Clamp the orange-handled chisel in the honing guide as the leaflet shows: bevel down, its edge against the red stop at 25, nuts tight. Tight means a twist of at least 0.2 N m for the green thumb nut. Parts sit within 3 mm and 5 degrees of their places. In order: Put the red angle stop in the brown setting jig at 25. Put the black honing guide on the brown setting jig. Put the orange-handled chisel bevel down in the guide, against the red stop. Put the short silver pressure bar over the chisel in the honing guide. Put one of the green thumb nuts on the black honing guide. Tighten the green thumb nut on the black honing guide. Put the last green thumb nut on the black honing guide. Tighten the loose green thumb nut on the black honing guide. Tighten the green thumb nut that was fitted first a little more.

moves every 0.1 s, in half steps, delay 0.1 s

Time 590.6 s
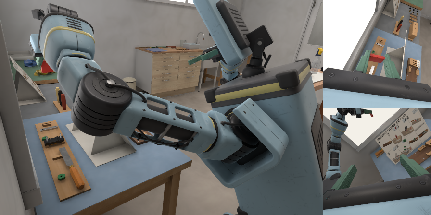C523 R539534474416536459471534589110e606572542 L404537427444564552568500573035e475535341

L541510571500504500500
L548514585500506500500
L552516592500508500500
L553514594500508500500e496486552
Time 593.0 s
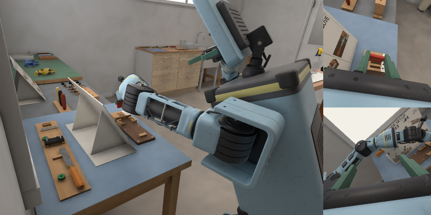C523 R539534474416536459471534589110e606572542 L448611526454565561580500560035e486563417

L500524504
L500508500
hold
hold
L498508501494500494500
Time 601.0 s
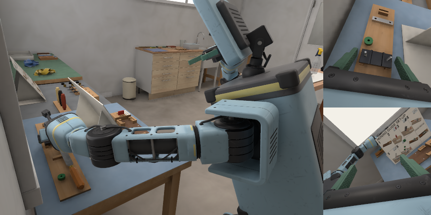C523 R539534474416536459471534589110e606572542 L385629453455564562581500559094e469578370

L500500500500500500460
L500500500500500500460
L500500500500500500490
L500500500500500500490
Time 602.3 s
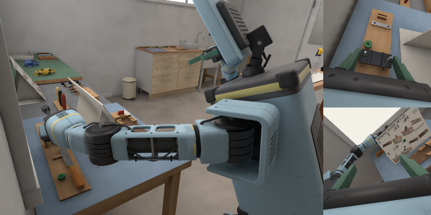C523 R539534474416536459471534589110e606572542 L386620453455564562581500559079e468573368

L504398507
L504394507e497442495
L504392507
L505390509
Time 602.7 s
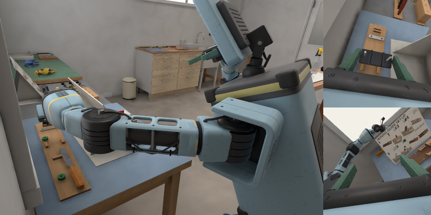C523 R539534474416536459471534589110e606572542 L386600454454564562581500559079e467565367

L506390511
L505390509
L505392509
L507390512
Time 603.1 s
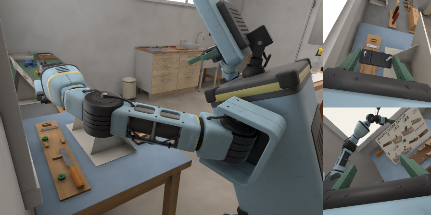C523 R539534474416536459471534589110e606572542 L388573456455564562581500559079e468551370

L517394518
L529402528
L544414540
L558428548
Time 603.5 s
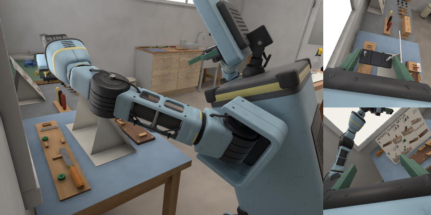C523 R539534474416536459471534589110e606572542 L392554461455564562581500559079e470543376

L570448558
L577466563
L581482565e513472511
L584498566
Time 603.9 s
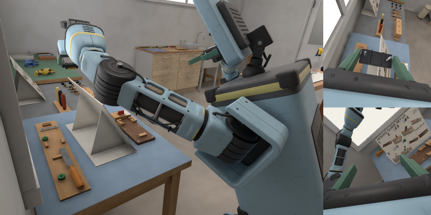C523 R539534474416536459471534589110e606572542 L410544476455564562581500559079e474534380

L583516564
L582530563
L574550557
L566566551
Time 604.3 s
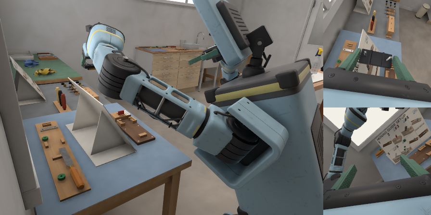C523 R539534474416536459471534589110e606572542 L426548488454564562581500559079e475532382

L555580543500500500500
L549586535
L544594531
L541596530500500500500e497528524
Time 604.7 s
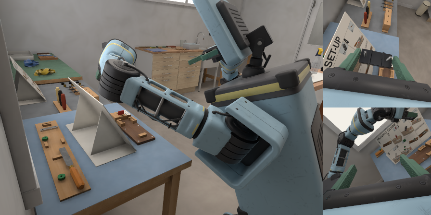C523 R539534474416536459471534589110e606572542 L438566497454564562580500559079e475536386

L540596528e500526525
L540594528
L540594528
L541594530
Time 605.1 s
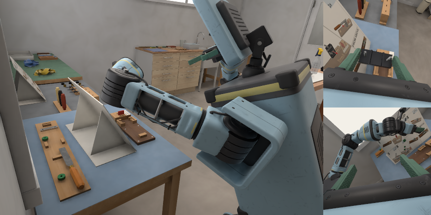C523 R539534474416536459471534589110e606572542 L448590504454564562580500559079e474546393

L541594530500498500500
L539594529e512544543
L535586527
L532576521
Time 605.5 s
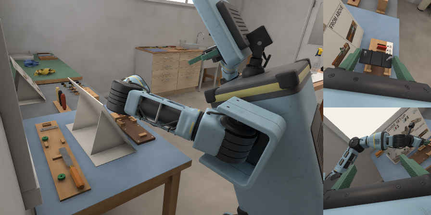C523 R539534474416536459471534589110e606572542 L455609510454564561580500560079e476554400

L520564512
L507546505
L503524501
hold
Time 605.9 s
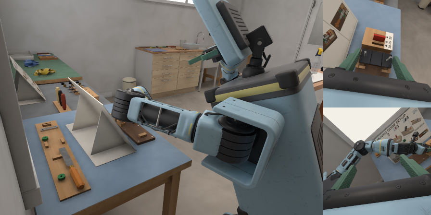C523 R539534474416536459471534589110e606572542 L459622512454564561580500560079e478563405

hold
L499498498
hold
hold
L499498498
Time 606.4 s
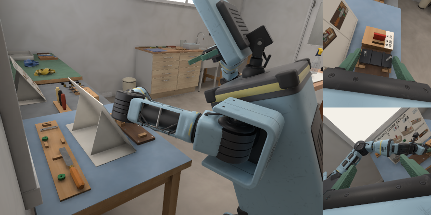C523 R539534474416536459471534589110e606572542 L459622512454564561580500560079e478563405

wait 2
L500498500
hold
L500502500
L501510502
L501516502503500501500
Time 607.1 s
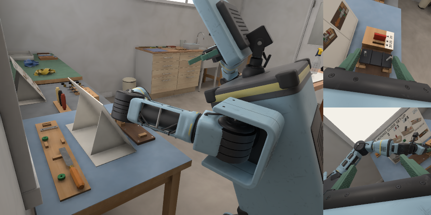C523 R539534474416536459471534589110e606572542 L459622512454564561580500560079e478564405

L500514500
L500512500
L500512500e503500505
L502510499e502498504
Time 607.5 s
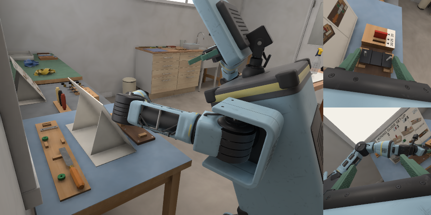C523 R539534474416536459471534589110e606572542 L459625512454563562580500560079e478566406

hold
hold
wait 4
L501498502
hold
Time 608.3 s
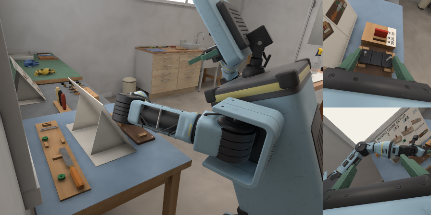C523 R539534474416536459471534589110e606572542 L459626512454563562580500560079e478566406

hold
hold
L502500499500500500515
hold
hold
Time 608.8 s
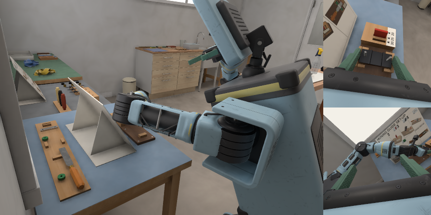C523 R539534474416536459471534589110e606572542 L459626512454563562580500560086e479566406

hold
hold
hold
L500478500
L497452499500500500496
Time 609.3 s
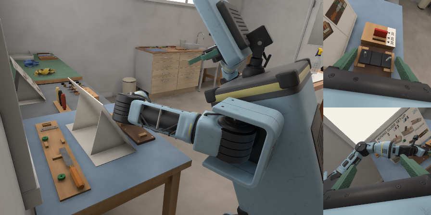C523 R539534474416536459471534589110e606572542 L459626512454564562580500560094e479566406

L490430490
L482420476499500498491
L475414466e484442458
L472410461500500500495e485442451
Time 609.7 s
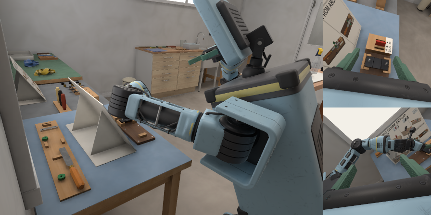C523 R539534474416536459471534589110e606572542 L456607508454564562580499560085e475554399

L470410457e488444448
L470410457500500500495
L468408458
L468412458497500499495
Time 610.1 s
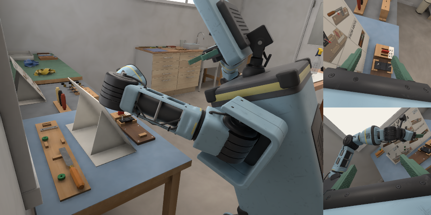C523 R539534474416536459471534589110e606572542 L449588498454563562580499560075e473544388

L469408460
L468408458500500500495e503458460
L466412455500500500500
L462418450497500499496
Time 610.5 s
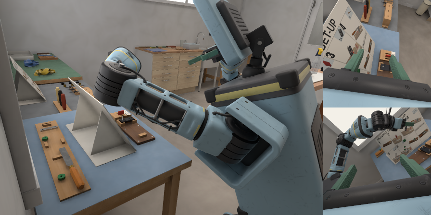C523 R539534474416536459471534589110e606572542 L442568489454564562580500560065e473535378

L455426442496500497500
L450436436494500494500
L443448429492500493500
L441462425490500494497
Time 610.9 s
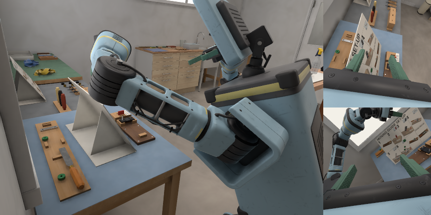C523 R539534474416536459471534589110e606572542 L431553475456568559580500560061e473532369

L437478421489500492500e500496470
L436490419488500491500
L435504417485498490500
L439516417485498490500
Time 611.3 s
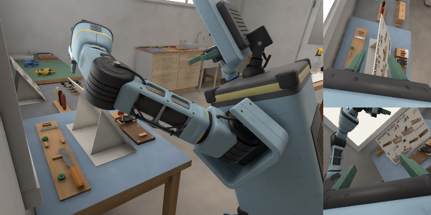C523 R539534474416536459471534589110e606572542 L417551457461576552580500560058e473533364

L444532417487500489500
L452546419488500491500
L466562425489500492500
L481578435493500495500
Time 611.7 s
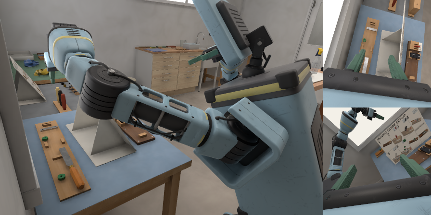C523 R539534474416536459471534589110e606572542 L406561440467583545580500560058e471538358

L496590446494500497500e497532445
L507596455
L516596466
L521600471
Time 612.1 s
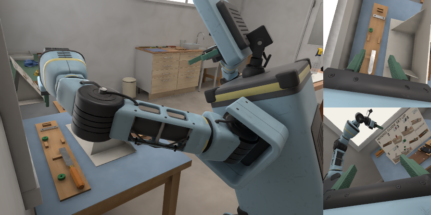C523 R539534474416536459471534589110e606572542 L407581430468585542580500560058e471546345

L523600471
L523600471
L522598474
L522598474e508528468
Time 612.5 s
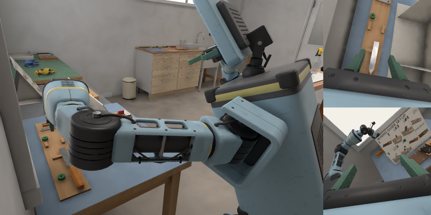C523 R539534474416536459471534589110e606572542 L411600424468585542580501560058e472553338

L521596472e508524473
L521590475
L516572480
L510550485
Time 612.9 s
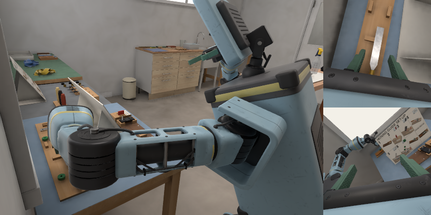C523 R539534474416536459471534589110e606572542 L416622418468585542580501560058e474560331

L505526493
hold
hold
hold
L500516500500498500488
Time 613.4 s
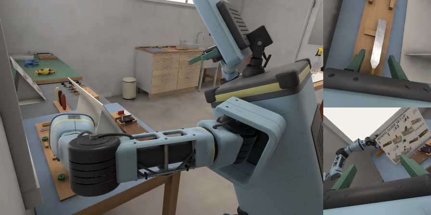C523 R539534474416536459471534589110e606572542 L417625417468585542580500560058e474561330

L499532503
L498536501
L498528501
L500518500
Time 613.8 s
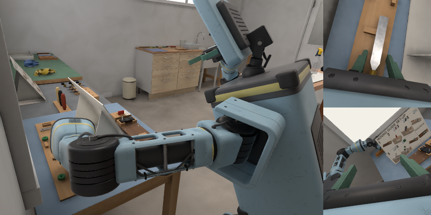C523 R539534474416536459471534589110e606572542 L416631418467585542579500561046e473563332

hold
hold
L502500499500500500460
L500500500500500500460
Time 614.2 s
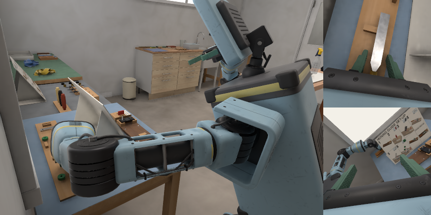C523 R539534474416536459471534589110e606572542 L417633418467585542580500561046e473564332

L500500500500500500460
L500500500500500500471
hold
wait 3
L500476500
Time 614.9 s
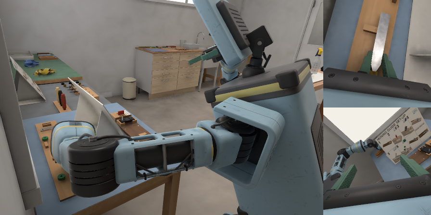C523 R539534474416536459471534589110e606572542 L417633418467585542580500561024e473564332

L499450503
L497428511e499470503
L494418522
L491406530
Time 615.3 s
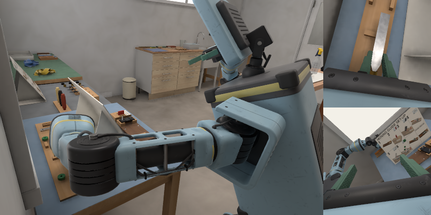C523 R539534474416536459471534589110e606572542 L416621419467584542579500561024e473559332

L489400533499500498500
L488396536
L488398536
L488398536
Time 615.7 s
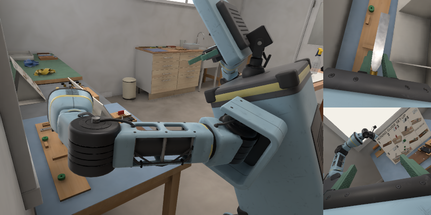C523 R539534474416536459471534589110e606572542 L414600427468585542579500561024e472552339

L488398536e495454546
L488396536
L490396535
L493400538
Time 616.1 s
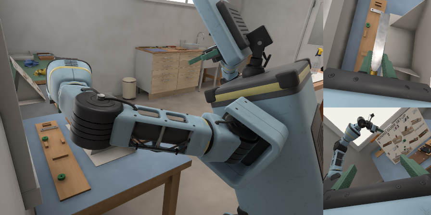C523 R539534474416536459471534589110e606572542 L411577435468585542580500561024e471542349

L498402542
L513410554
L533424564
L552446572
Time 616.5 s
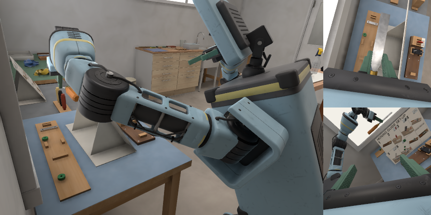C523 R539534474416536459471534589110e606572542 L413557445468585542580500561024e472534363

L565468574e514468542
L572490575e513476536
L577506574e510484535
L575528571
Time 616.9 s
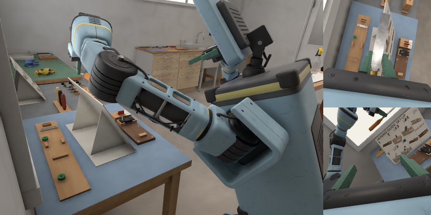C523 R539534474416536459471534589110e606572542 L427551461468585542579500561024e475528372

L568542568
L559564559
L554576553
L546586548
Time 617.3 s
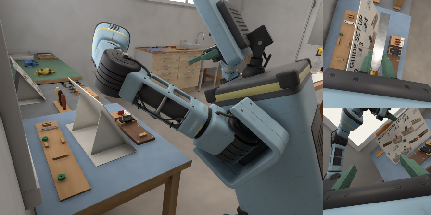C523 R539534474416536459471534589110e606572542 L440560474468585542579500561024e475530377

L542588543
L541590542e499522532
L541590542
L542588543
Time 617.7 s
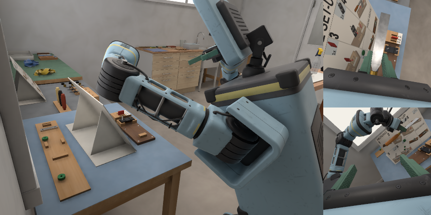C523 R539534474416536459471534589110e606572542 L451582485468585543579500561024e475536386

L542590543
L541590542
L541590542
L538586541
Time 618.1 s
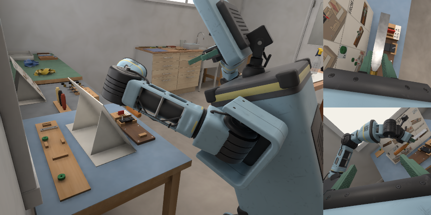C523 R539534474416536459471534589110e606572542 L460602495468585542580500561024e476545396

L536582537e516536550
L525564525
L513546511
L504524503500500500500
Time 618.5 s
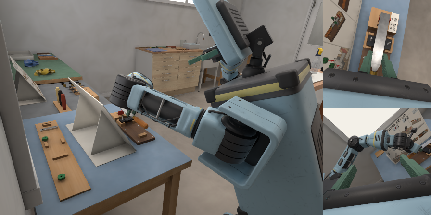C523 R539534474416536459471534589110e606572542 L466617502468585542579500561024e478551404

hold
hold
L502498499
L502502499
L500514500
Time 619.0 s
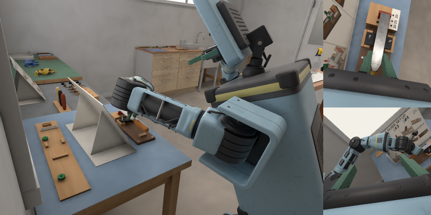C523 R539534474416536459471534589110e606572542 L467620502468584543579500561024e478553404

L499526503500498500500
L501528502
L501524502
L501516502
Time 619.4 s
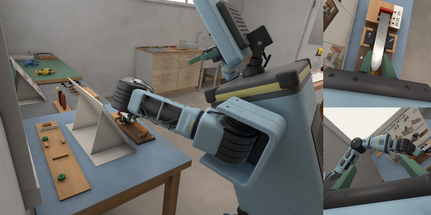C523 R539534474416536459471534589110e606572542 L467625502467584542579500561024e479555405

L498510501
L498504501
L497500504
hold
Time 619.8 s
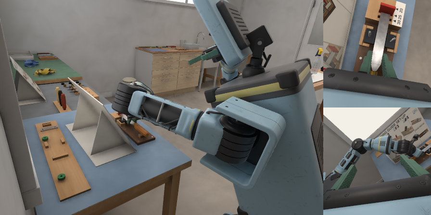C523 R539534474416536459471534589110e606572542 L466628503467584542579500561024e479557406

hold
hold
hold
L500500500500500500515
hold
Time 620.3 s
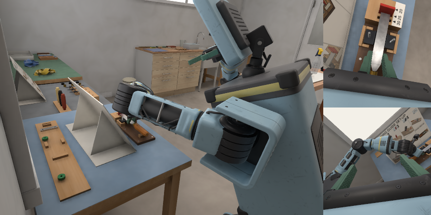C523 R539534474416536459471534589110e606572542 L466628503467584542579500561024e479557406

hold
hold
hold
hold
L500476500
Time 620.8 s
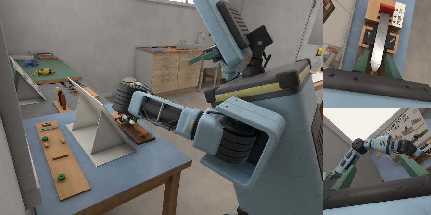C523 R539534474416536459471534589110e606572542 L466628503467584542579500561039e479557406

L498450496500500500509
L493430483
L491424466500500500515e487448459
L485416451
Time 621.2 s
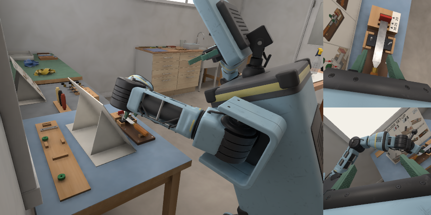C523 R539534474416536459471534589110e606572542 L465616501467584543579500561055e478552404

L481414444500500500514
L480414442
L482416442497500499512
L479416441
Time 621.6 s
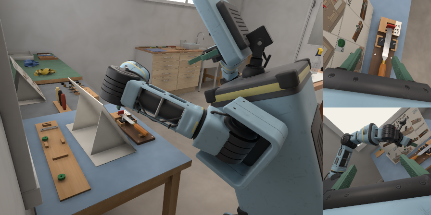C523 R539534474416536459471534589110e606572542 L461595487467584543579500561089e474539387

L478416439500498500509e498460433
L475418436e501460436
L472420436500496500506
L468424433500492500500
